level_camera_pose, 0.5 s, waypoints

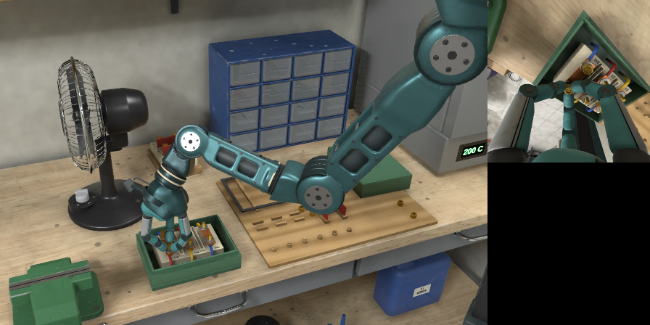R -145 758 889, 1 100 0, 86 -1 52, 10, tips 0 -13 150, 11 7 150, -12 7 151. Base. Camera 833, 1 53 85, 100 -2 0
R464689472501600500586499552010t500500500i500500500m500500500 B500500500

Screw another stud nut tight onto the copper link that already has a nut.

R464689472500600500548500588016t500496502i505503503m499501502
